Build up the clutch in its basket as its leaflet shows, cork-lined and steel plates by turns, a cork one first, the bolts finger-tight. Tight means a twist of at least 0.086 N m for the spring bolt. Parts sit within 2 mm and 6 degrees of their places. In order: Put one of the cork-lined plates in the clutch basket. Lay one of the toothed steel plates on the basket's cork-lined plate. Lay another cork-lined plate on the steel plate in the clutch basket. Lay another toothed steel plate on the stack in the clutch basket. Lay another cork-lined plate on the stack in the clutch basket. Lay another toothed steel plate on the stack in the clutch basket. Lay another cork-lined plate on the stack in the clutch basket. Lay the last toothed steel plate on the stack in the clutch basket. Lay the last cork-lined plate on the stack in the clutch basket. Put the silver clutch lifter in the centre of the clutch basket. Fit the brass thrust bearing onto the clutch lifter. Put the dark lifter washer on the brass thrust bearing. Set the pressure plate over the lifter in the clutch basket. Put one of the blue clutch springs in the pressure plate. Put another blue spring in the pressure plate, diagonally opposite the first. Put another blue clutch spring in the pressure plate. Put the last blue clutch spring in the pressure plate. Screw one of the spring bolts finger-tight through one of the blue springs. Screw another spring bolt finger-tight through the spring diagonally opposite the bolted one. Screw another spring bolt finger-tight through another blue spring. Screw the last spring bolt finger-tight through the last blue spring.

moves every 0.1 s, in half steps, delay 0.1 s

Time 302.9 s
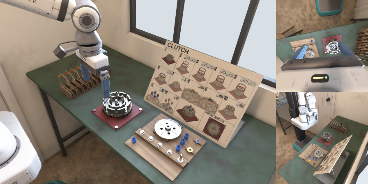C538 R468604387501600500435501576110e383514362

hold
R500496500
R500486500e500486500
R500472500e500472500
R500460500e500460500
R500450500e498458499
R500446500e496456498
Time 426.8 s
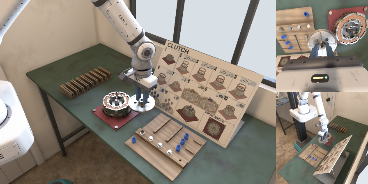C538 R504637412501600499427501568025e448507390

R404502553
R413514549
R435518537
R459516523
R483508510
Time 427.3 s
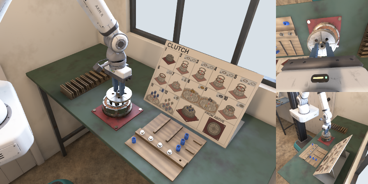C538 R481638425501600499427501568025e438501398

R495502502
R500498500502500501500
hold
hold
R500504500
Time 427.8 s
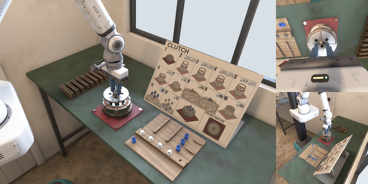C538 R479639426500600500427500568025e437502399

R502510501
R502514501
R500516500
R498514499
R500510500
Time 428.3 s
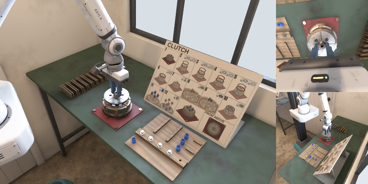C538 R479642426500600500427500568025e439503400

hold
R500500500
hold
hold
R500504500
R500510500
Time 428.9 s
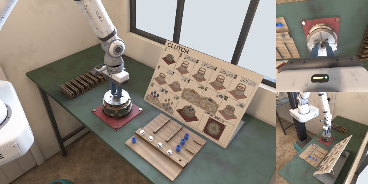C538 R479644426500600500427500568025e440504401

R500516500
R498518499
R498516499
R500512500500500500510
R500506500501500498506
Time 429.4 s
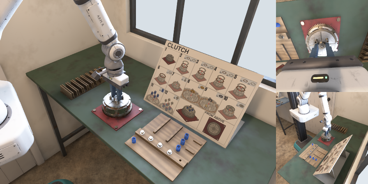C538 R479648426500600500427500568025e442507402

hold
hold
hold
hold
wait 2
R500486500
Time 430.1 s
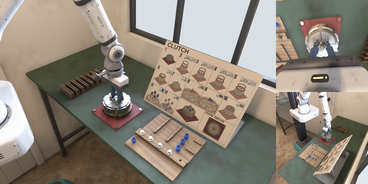C538 R479649426501600501427500568031e442507403

R502472496500500500495
R507460485
R513460471
R523476444
R533494421499500502500
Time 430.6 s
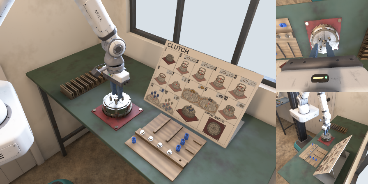C538 R480642423501600501427500568026e439503399

R540506402
R544510397
R545520391
R546534391
R543552399
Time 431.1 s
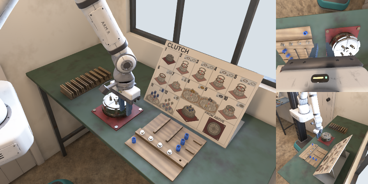C538 R490643400500600501427499568026e447503385

R537562413
R524554441
R514538469
R507518490
hold
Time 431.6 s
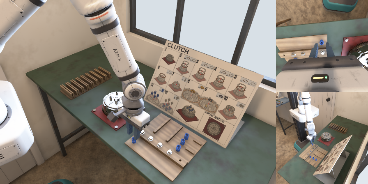C538 R498656381500600500427499568026e458513375

hold
hold
R497504501
R498510499
R500516500
R500522500
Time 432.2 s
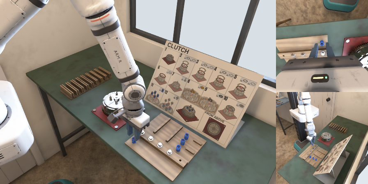C538 R498657381500600500427500568026e459514375

R499520502501500498500
R500514500
hold
hold
hold
